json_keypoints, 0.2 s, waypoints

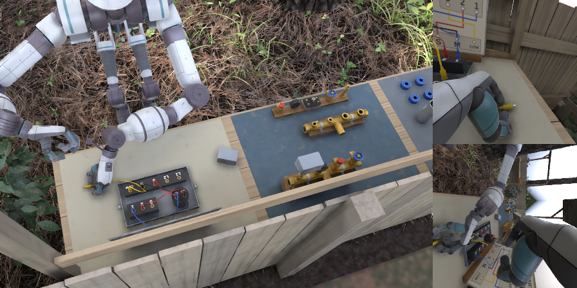R 802 -301 289, 75 30 -60, -35 93 3, 13, tips 24 35 133, 26 81 135, 9 55 92. L 820 -287 0, 7 -66 -74, -99 -11 0, 12, tips 25 -36 133, 26 -82 135, 9 -54 93. Base. Camera 1549 -33 1701, -41 18 -89, 29 96 6
{"right": {"points": [712.9, -336.7, 360.2, 808.1, -316.1, 288.3, 796.6, -285.7, 289.2], "thumb": [24.3, 35.1, 133.1], "index": [25.7, 81.4, 135.3], "middle": [8.9, 54.6, 92.4]}, "left": {"points": [811.7, -207.0, 89.2, 804.1, -288.5, 0.0, 835.7, -285.0, -0.2], "thumb": [24.7, -35.7, 132.7], "index": [25.8, -81.5, 135.1], "middle": [8.5, -54.3, 93.0]}, "base": [0.0, 0.0, 0.000]}

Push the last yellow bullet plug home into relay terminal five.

{"right": {"points": [714.8, -337.0, 361.1, 808.9, -316.2, 287.8, 797.4, -285.9, 288.9], "thumb": [24.5, 35.3, 133.0], "index": [25.3, 81.7, 135.4], "middle": [8.9, 54.6, 91.6]}, "left": {"points": [811.0, -207.4, 88.4, 803.6, -288.9, -0.8, 836.3, -285.2, -0.8], "thumb": [24.1, -35.0, 133.1], "index": [26.0, -81.6, 135.3], "middle": [8.5, -54.2, 93.1]}, "base": [0.0, -0.1, -0.001]}
